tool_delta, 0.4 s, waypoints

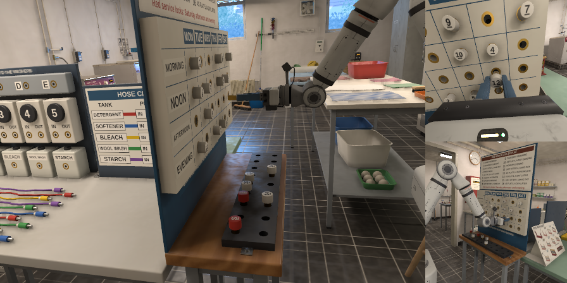R 85 153 1003, -97 1 26, 26 5 96, 25. Camera 1249, -2 28 96, 100 7 0

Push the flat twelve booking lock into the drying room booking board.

R498501531503503503475
